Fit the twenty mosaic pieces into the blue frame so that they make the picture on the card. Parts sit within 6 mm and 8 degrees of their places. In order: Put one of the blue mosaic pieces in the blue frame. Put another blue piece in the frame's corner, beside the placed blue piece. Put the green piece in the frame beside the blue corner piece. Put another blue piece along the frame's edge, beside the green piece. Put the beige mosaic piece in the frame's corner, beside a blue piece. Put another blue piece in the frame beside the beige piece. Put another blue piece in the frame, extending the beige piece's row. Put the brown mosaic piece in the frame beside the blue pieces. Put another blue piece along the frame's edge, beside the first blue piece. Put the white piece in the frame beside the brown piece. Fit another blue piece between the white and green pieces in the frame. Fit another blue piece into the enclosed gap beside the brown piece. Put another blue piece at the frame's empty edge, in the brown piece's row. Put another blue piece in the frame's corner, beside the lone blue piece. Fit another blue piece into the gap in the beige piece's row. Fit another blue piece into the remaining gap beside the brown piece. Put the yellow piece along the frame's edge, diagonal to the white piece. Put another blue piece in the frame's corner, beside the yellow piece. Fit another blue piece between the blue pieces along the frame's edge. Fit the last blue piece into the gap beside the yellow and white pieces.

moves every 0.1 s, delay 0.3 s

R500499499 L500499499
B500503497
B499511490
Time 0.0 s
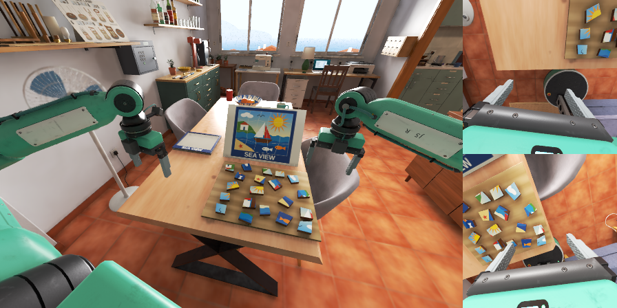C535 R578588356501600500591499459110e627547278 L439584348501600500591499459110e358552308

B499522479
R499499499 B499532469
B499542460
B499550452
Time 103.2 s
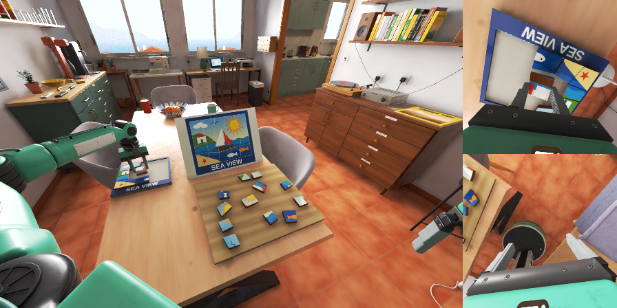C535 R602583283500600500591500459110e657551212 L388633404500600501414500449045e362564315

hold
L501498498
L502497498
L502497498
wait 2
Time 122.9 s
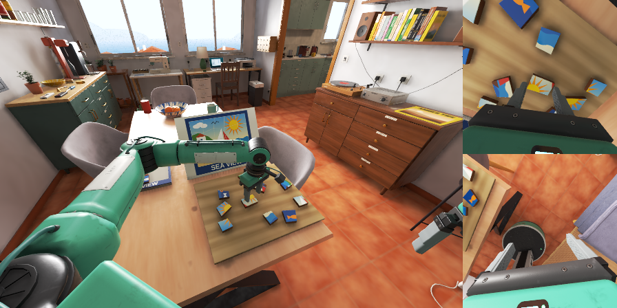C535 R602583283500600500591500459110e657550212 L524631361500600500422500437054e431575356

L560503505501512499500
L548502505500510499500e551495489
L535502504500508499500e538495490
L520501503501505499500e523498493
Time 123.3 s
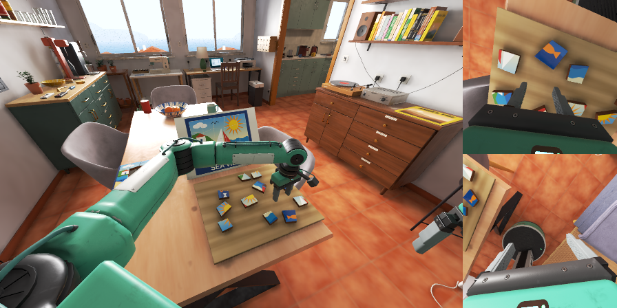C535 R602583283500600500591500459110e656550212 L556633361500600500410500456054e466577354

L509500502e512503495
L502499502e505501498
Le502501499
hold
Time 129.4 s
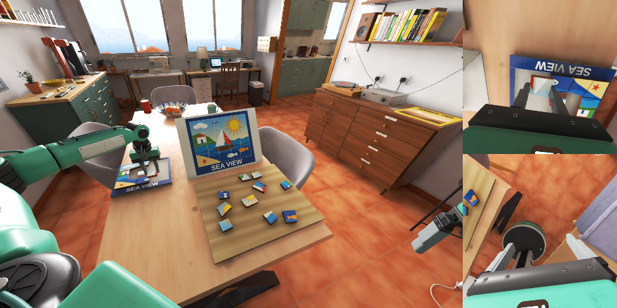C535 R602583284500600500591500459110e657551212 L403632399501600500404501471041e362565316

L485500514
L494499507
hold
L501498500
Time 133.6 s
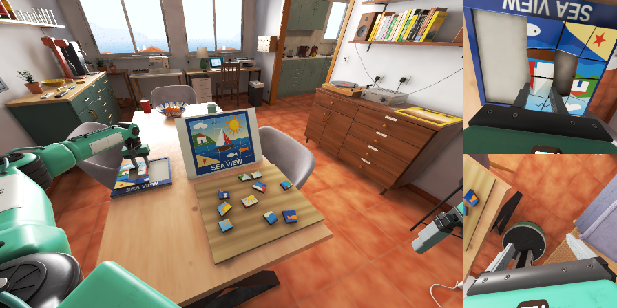C535 R602583283501600500591500459110e657551212 L384639415500600501404500472041e369568323

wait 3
L500494499
L501489499500500500503
L502484497
L505482493
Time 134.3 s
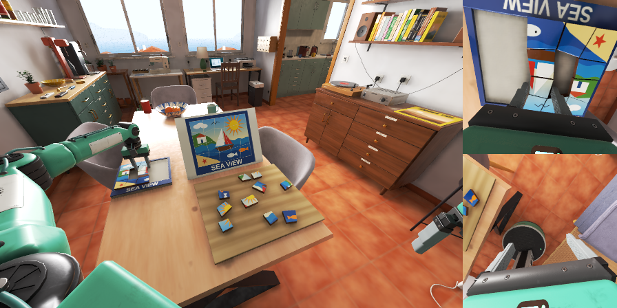C535 R602583283501600500591500459110e657551212 L384639415500600501404500471049e368568323

L514483483500499500500
L525487471500498500500
L537492461500497500500
L545495456500496500500
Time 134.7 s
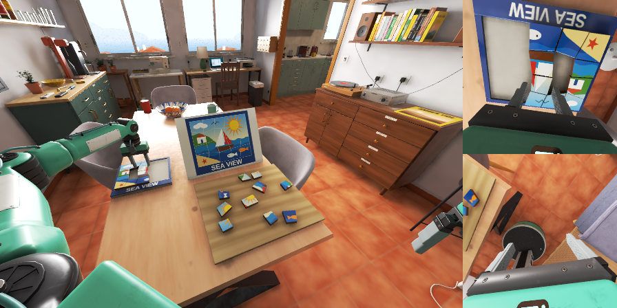C535 R602583283501600500591499459110e657551212 L385634414500600501404500471052e367567322

L551498457500495500500
L554499459500495500500
L557500463499496500500
L559500467499496499500
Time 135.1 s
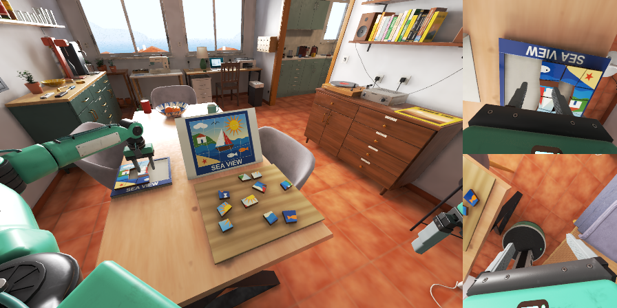C535 R602583283501600500591499459110e657551212 L400630399500600502406500467052e361564314

L561500473499496499500e514505520
L564499478500495499500e521504528
L565499485500495500500e528507534
L566499491499496500500
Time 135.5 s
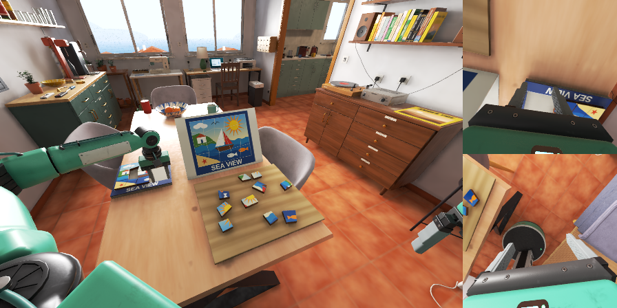C535 R602583284500600500591500459110e657551212 L427631382500600501409500460052e363566317

L566500497499496499500
L566500503500496499500
L565501510500496500500
L565502515500496500500
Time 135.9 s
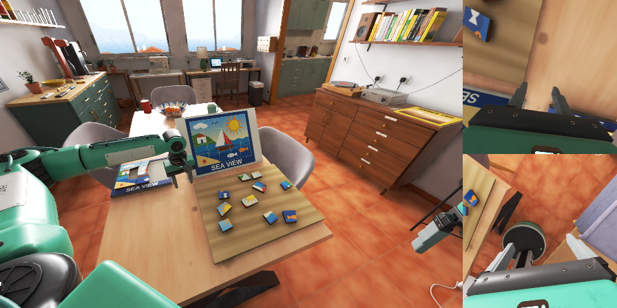C535 R602583284501600500591500459110e657551212 L455631377500600501411500454052e377569332

L563503520500496499500e558506532
L561503524501496499500
L557503527501495499500
L552503528500496500500
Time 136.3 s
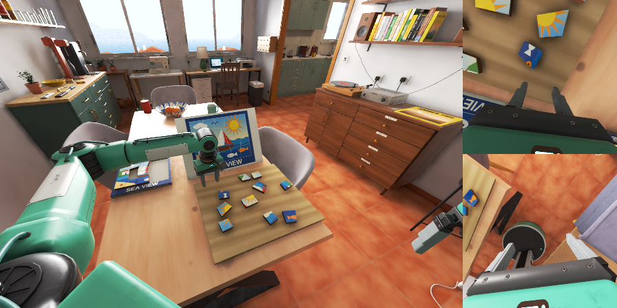C535 R602583283501600500591500459110e657551212 L480632381500600500414500449052e394573344

L541502525500497500500
L530501519501498499500
L517500512
L507499506501499499500
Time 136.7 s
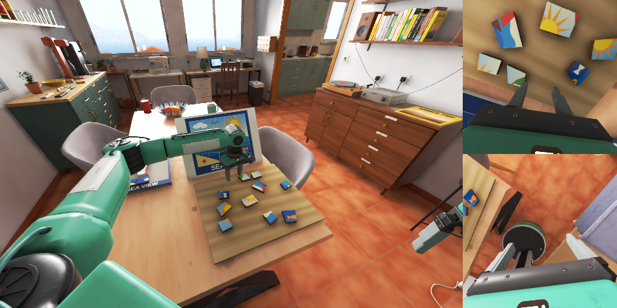C535 R602583283500600500591500459110e657550211 L507633393500600499418499443052e424575355

L501499503
hold
hold
hold
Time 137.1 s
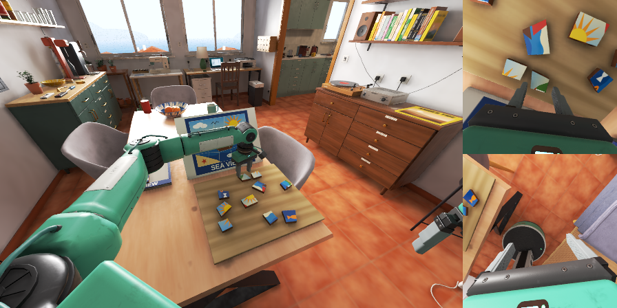C535 R602583283500600500591500459110e657550211 L514634398500600500419500441052e430576356

hold
hold
L497500499
hold
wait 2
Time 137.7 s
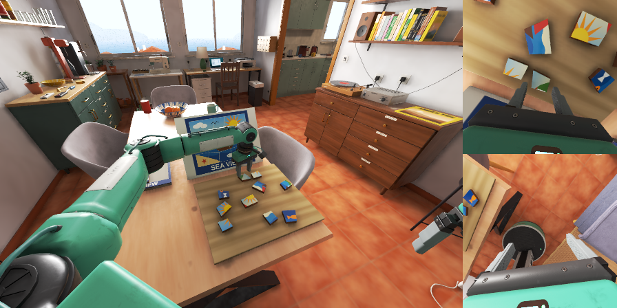C535 R602583283500600500591500459110e657550211 L514634398501600501419501441052e430576356

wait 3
L500502500
L500505500
L500509499
L500510499
L500509499
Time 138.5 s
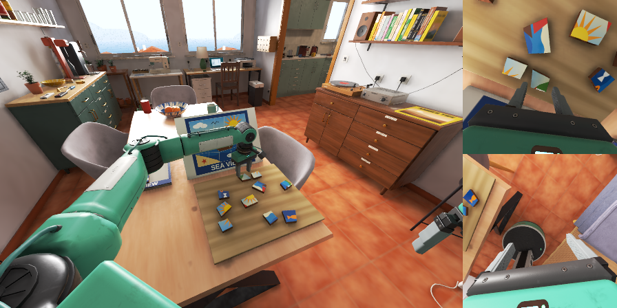C535 R602583283500600500591500459110e657550211 L513634398501600501419501441052e429576356

L500506500500500500500
L499503500
L499501499
hold
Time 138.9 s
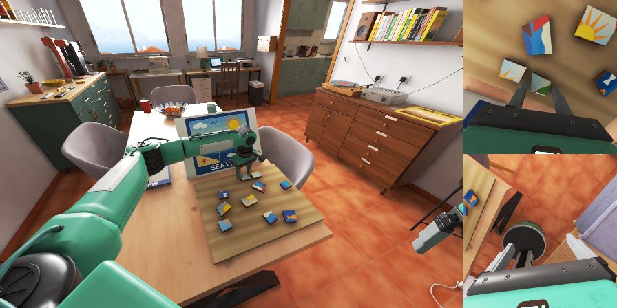C535 R602583283500600500591500459110e657550211 L513638398501600501419501441052e430578356

hold
L499499500500500500475
hold
L500499499
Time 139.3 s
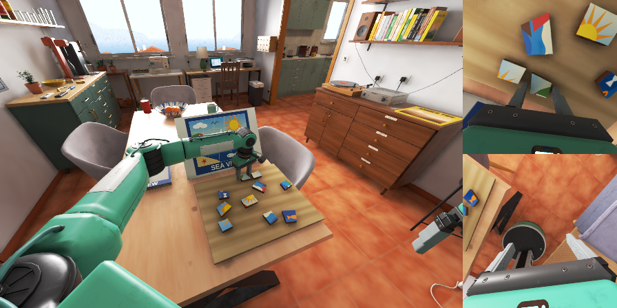C535 R602583283500600500591500459110e657550211 L513640398500600500419501441052e430579356

hold
hold
hold
L499494499e501493501
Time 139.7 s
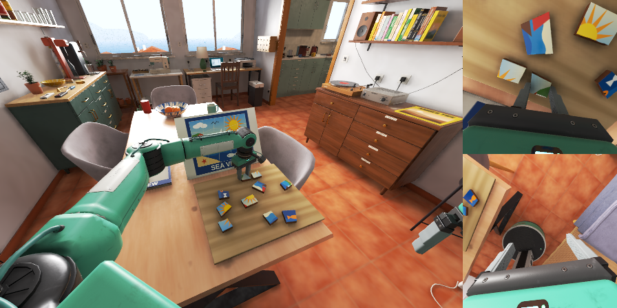C535 R602583283500600500591500459110e657550211 L513640399500600500419500441039e430579356

L499487499e503493502
L499480500e501493501
L498478498e499492501
L491480495500497500500e492492500
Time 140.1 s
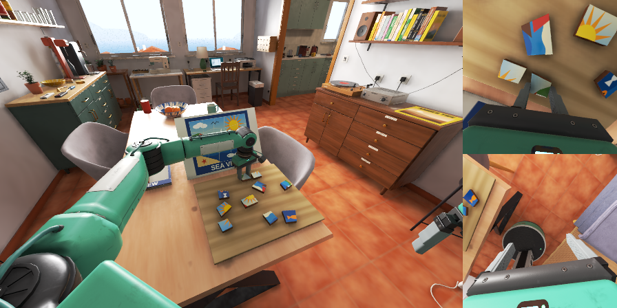C535 R602583283500600500591500459110e657551211 L513638398500600500419501441039e430577356

L482485489500494500500e482494498
L466490482500489500500
L452494476500485500500
L443498474500483500500
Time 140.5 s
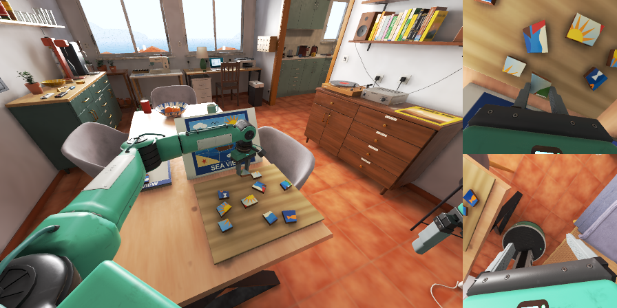C535 R602583283500600500591500459110e657551211 L511631397500600501421501439039e428574356

L439499475499482500500
L437500477499481501500
L436500481499481501500e447494471
L436500485499481500500e448492467
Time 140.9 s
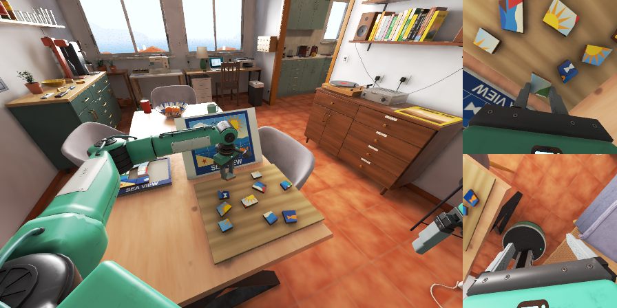C535 R602583283500600500591500459110e657551211 L491628387501600501436501423039e408573351

L435500488500481500500e452490465
L435500492500481500500
L435499497500481500500
L435499502500482500500
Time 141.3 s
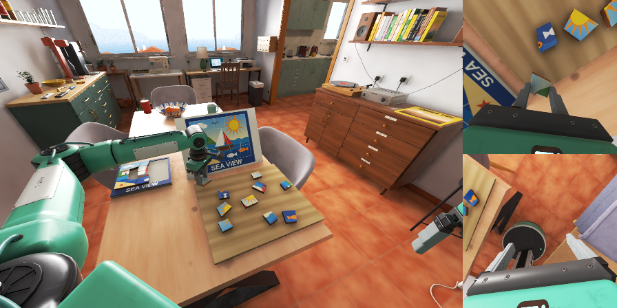C535 R602583283500600500591500459110e657551211 L464629380501600501460501408039e384571338

L435499506500482501500
L436499511500481501500
L438500515500481500500
L439501520500481500500
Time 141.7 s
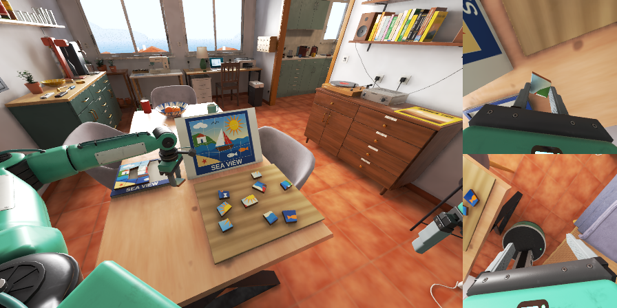C535 R602583283500600500591500459110e657551212 L436629380500600501487501401039e366567321

L441502523500482500500
L442504527500482500500
L444504530501481501500
L447504532501482501500
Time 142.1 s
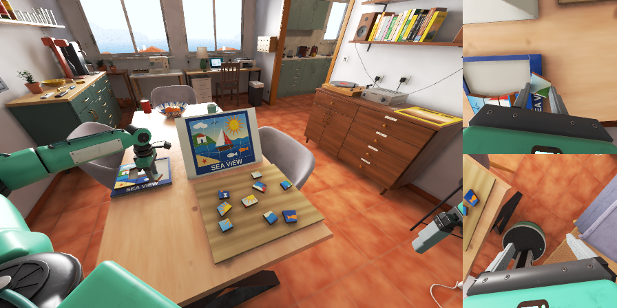C535 R602583284500600500591500459110e657551212 L409629388500600500516500401039e359563310

L453504531501483500500
L462503527500486500500e511503518
L473502521500490501500
L485499513501494501500
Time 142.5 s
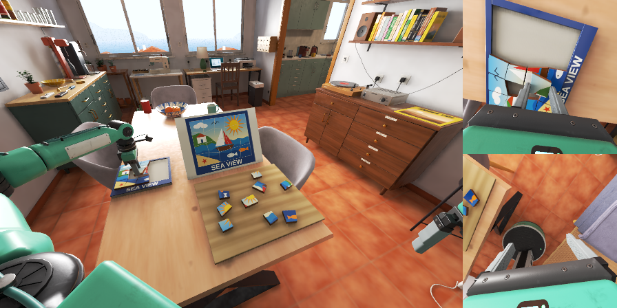C535 R602583284500600500591500459110e657551212 L385631401500600500542500409039e359564311

L494499506501497501500
L499498502
hold
L501499499
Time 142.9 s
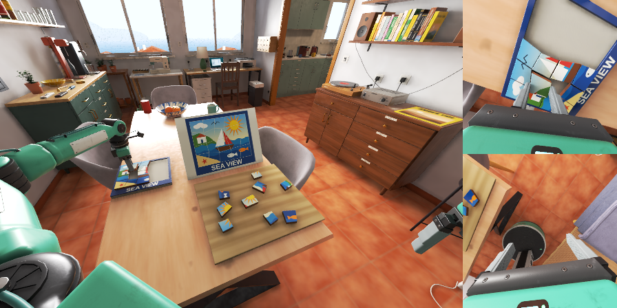C535 R602583283501600500591499459110e657551211 L374633408500600500554500416039e363565316

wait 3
L502498499
L502497499
hold
L501498498
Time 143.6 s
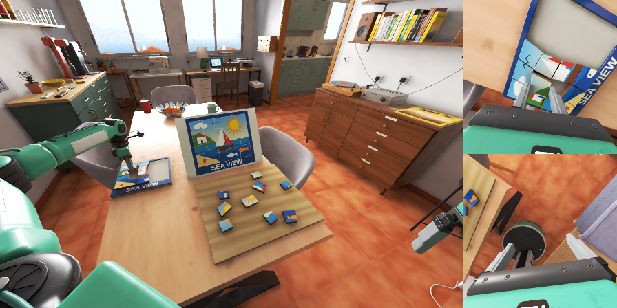C535 R602583283501600500591500459110e657551212 L374633409499600501554501416039e363566317

hold
hold
hold
hold
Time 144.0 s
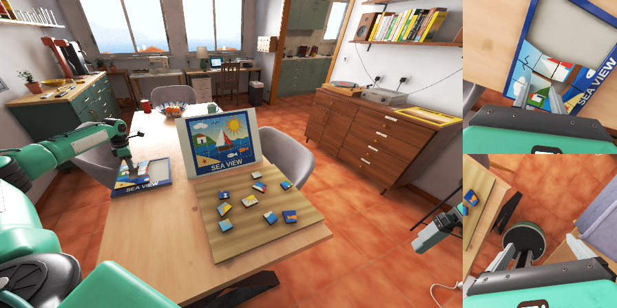C535 R602583283501600500591500459110e657551212 L375633409499600501554501416039e363566317

hold
L500499499
L499501498500501499500
L499502497
L499503498
L500503499
L501503499
L501503498
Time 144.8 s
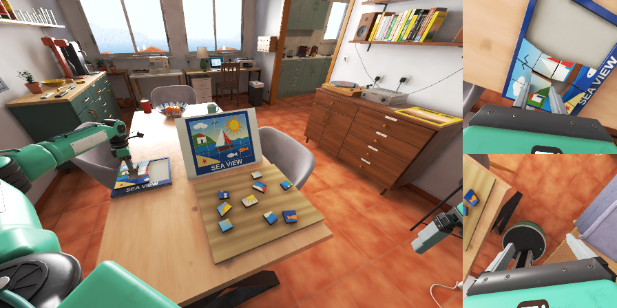C535 R602583283501600500591500459110e657551212 L374634408500600500553500415039e363566316

L501503498
L500503499
L500503500
L501503499
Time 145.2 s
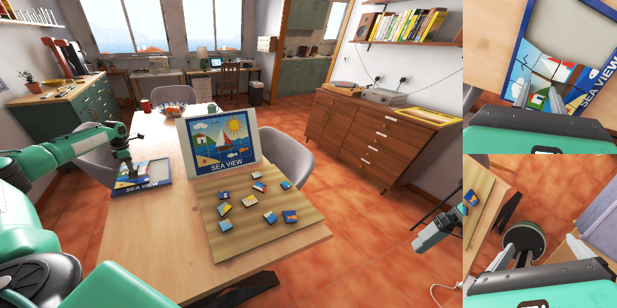C535 R602583283501600500591500459110e657551212 L374636408500600500553500415039e363566316

L501503499
L500502499
L500498499
hold
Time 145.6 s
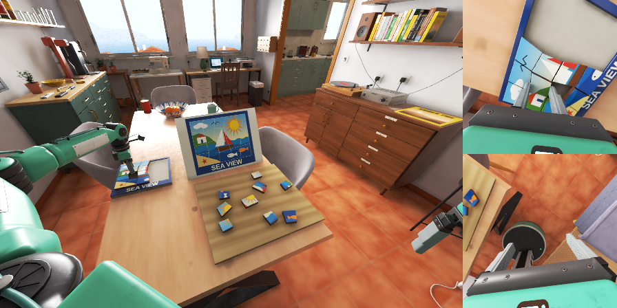C535 R602583283501600500591500459110e657551212 L374638408500600501553500415039e363567317

hold
hold
hold
hold
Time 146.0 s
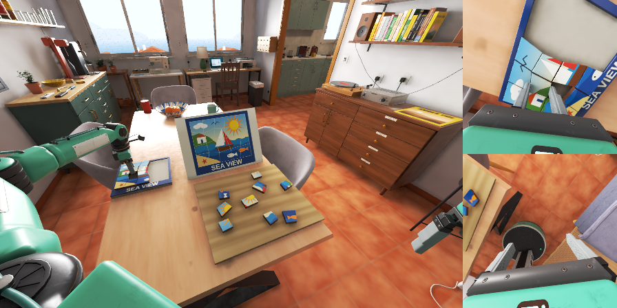C535 R602583283501600500591500459110e657551212 L374638409500600500553500415039e363567317

L501499499500500500510
L501498499500500500507
hold
L500499499
hold
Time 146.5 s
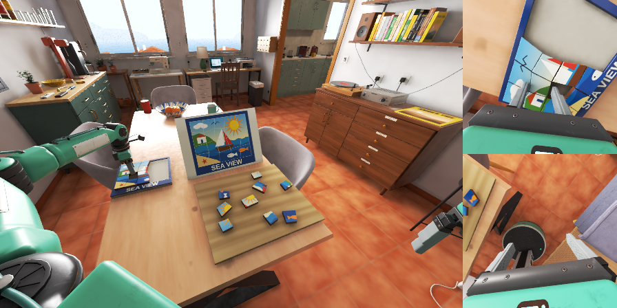C535 R602583284501600500591500459110e657551212 L374638409500600500553500415048e363567317

hold
L500495498
L500491498500500501504
L502487497
L507485495500500500500
L519485487
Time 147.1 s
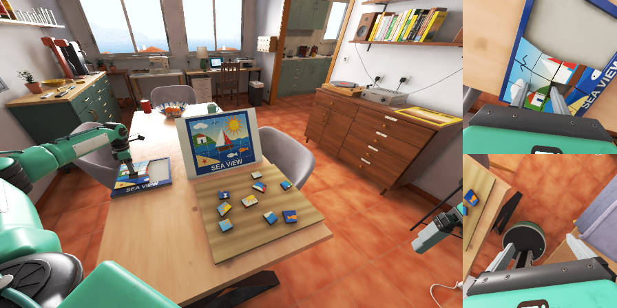C535 R602583283501600500591500459110e657551212 L374637408500600500553500415046e363567317

L533488477
L547493469500499500500
L556496466
L561498466500499500500
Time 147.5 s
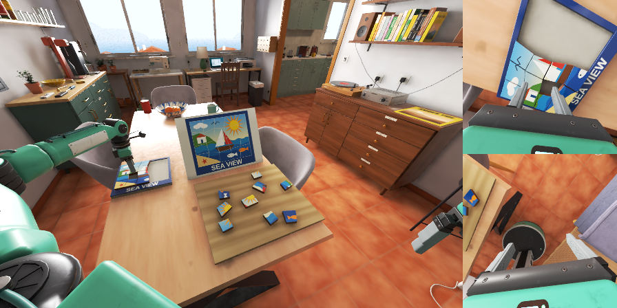C535 R602583283501600500591499459110e657551212 L380632405500600500553501415050e362565314

L562499468
L563499470
L564499472
L566500474500499500500e515507522
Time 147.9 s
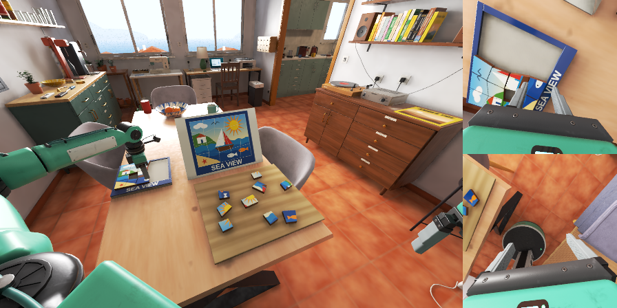C535 R602583284501600500591500459110e657551212 L407630390500600501554501416050e359564310

L566500477e520508527
L566499480e526510532
L567499482499499499500e531512535
L568499486e537511538
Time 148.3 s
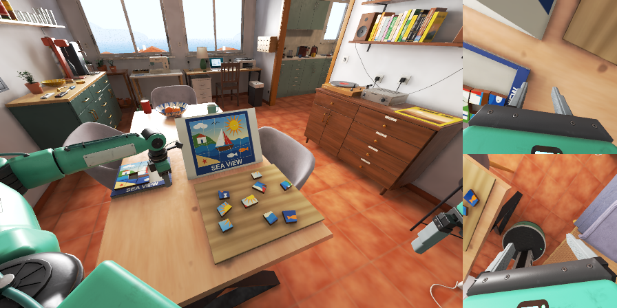C535 R602583284501600500591499459110e657551212 L435631379499600501555501417050e364567319

L568499488500499500500
L570498491
L569498494
L568499497500499499500
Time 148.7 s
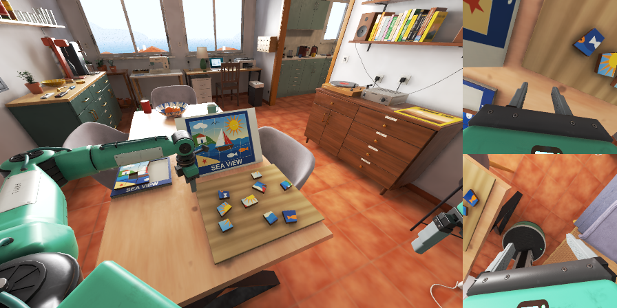C535 R602583283500600500591500459110e657551212 L464630373500600500556501417050e379571334

L568500499e561507530
L569500502
L569499504
L568500507501499499500
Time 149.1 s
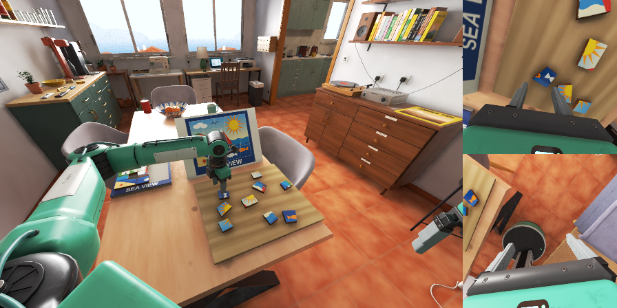C535 R602583283500600500591500459110e657551212 L490630371500600500557500418050e397575345

L568501511
L567503513500499499500
L566504515e570499502
L563504517
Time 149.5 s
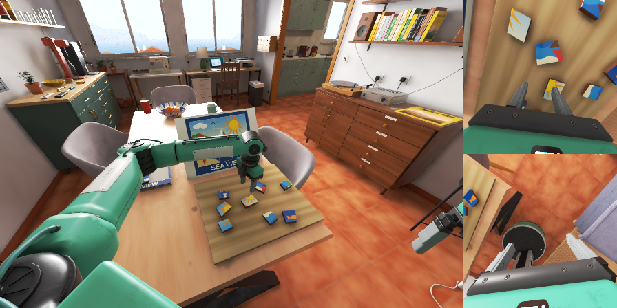C535 R602583283500600500591500459110e657551212 L520631374500600500558500418050e425578355

L558503518
L548503515501499499500
L535502512
L519501509
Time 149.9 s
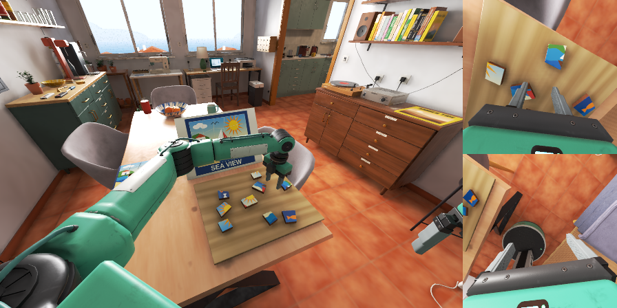C535 R602583283500600500591500459110e657551211 L548633381500600500558500419050e454578356

L508500505
hold
L499499501
hold
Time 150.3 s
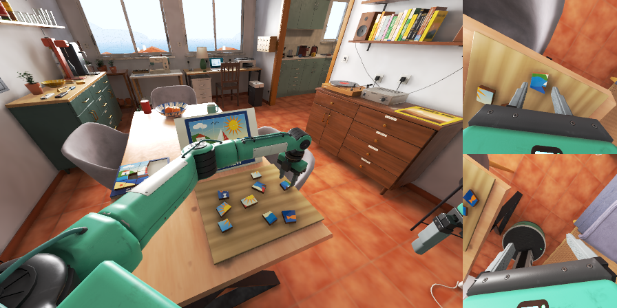C535 R602583283500600500591500459110e656551212 L561634385500600500559500419050e473577352

hold
hold
hold
L497499500
L496500500
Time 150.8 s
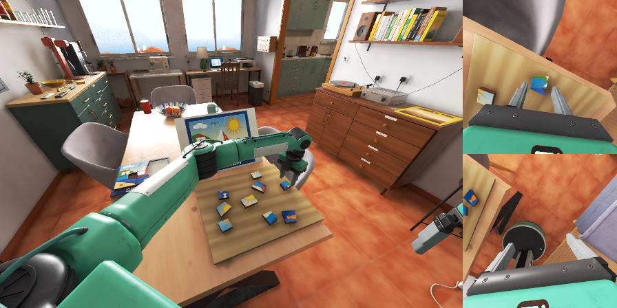C535 R602583283500600500591500459110e656551211 L562634386500600501559500419050e474577352

hold
hold
hold
hold
hold
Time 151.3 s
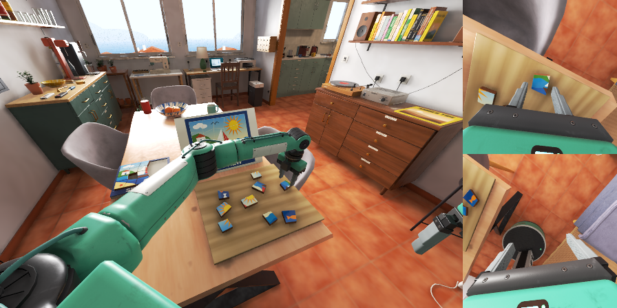C535 R602583283500600500591500459110e656551211 L561634386500600501559500419050e473577352

hold
L499502499
L500505499
L500508500
L500510500499500500500
L499510499
L499507499
L498503500
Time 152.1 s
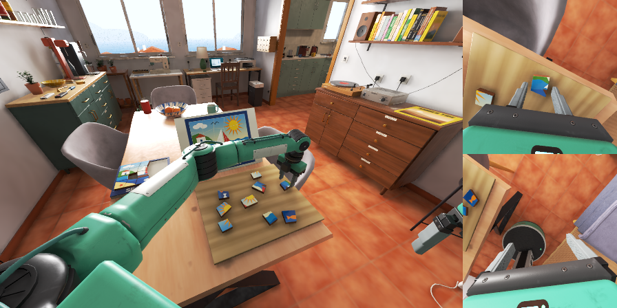C535 R602583283500600500591500459110e656551211 L561636386500600501559500419050e474578352

hold
hold
L499499499500500500474
hold
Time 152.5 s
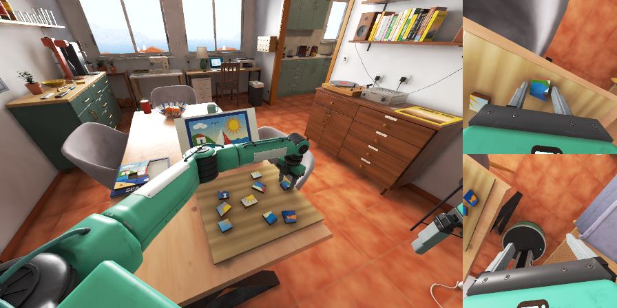C535 R602583283500600500591500459110e656551211 L562640386500600500559500419050e475580351

hold
hold
hold
hold
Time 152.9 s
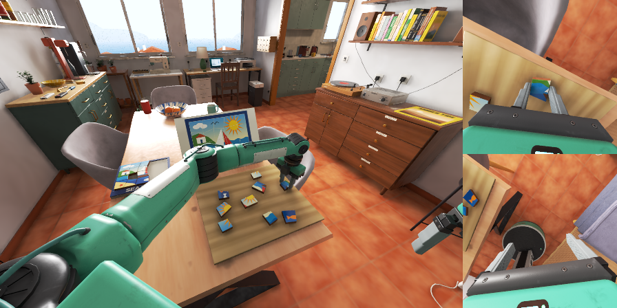C535 R602583283500600500591500459110e656551211 L561640386500600500559500419037e475580351

L499494500
L499487500
L498481499e500489502
L497478499e500486503
L490479497500498500500e490491504
L479484495500495500500e479496507
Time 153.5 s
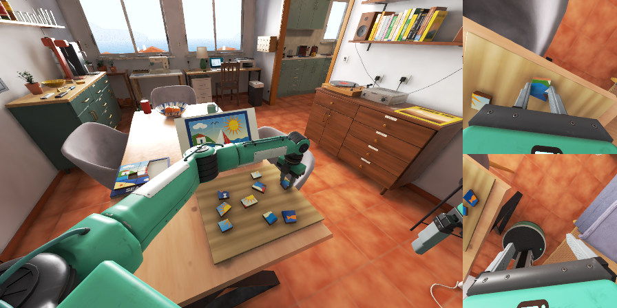C535 R602583283500600500591500459110e656551211 L562638386500600500559500419037e475579351

L460491492500491500500
L445495489500488500500
L435498488500487500500
L432498488500486500500
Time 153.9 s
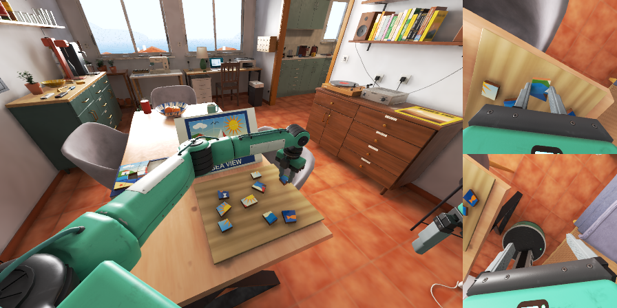C535 R602583283500600500591500459110e656551212 L557630385500600500562500421037e469575354

L431499490499485500500e434502498
L431500492499485501500
L431500493499485501500
L431500494499485500500
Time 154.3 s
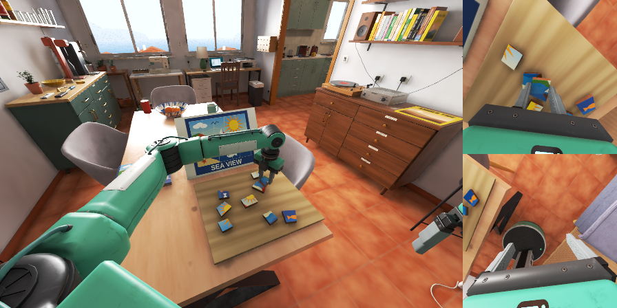C535 R602583283500600500591500459110e657550211 L529628379501600501577500437037e434577356

L430500497500485500500
L430500499500485501500e441492477
L431500500499485501500
L431499502499485500500
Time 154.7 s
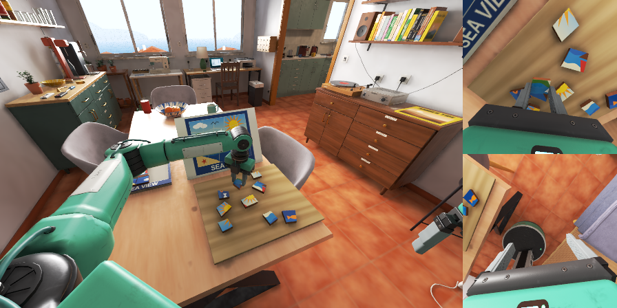C535 R602583283500600500591500459110e657551211 L503628377500600500588500453037e413577352

L432499503500486500500
L432499505500486500500
L433499507500485500500
L433500508500485500500
